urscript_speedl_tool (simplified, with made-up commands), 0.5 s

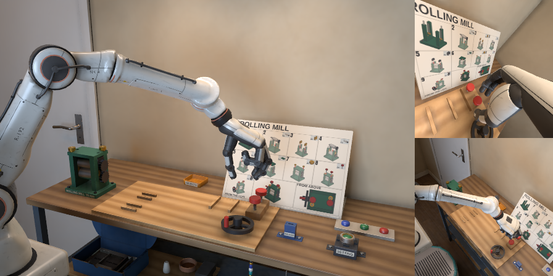R 118 449 1144, -1 100 1, 99 1 13, 51, tips 21 31 177, 34 103 178, 9 103 178, -14 57 94, -31 56 84. Base. Camera 609, 0 28 96, 100 0 0

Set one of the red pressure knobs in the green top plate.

speedl(in_tool([-0.031, 0.060, 0.059, 0.00, 0.00, 0.04]), a=5)
rq_move(161)
set_thumb([0.000, 0.000, 0.000])
set_index([0.000, 0.000, 0.000])
set_middle([0.000, 0.000, 0.000])
set_ring([0.000, 0.000, 0.000])
set_little([0.000, 0.000, 0.000])
set_base([0.000, 0.000, 0.000])
